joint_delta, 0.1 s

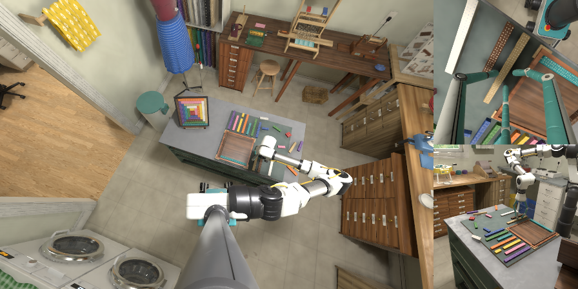R joints 39 76 -75 133 56 -73 -10, 352 -327 49, 0 0 -100, 34 94 0, 38, tips 0 -25 199, 22 12 199, -22 13 199. Torso joints 486. Base. Camera 30 -12 1165, 36 0 -93, -1 -100 -1

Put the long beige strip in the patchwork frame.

R494496496491491508499499t500501500i500500500m501500500 B500500500
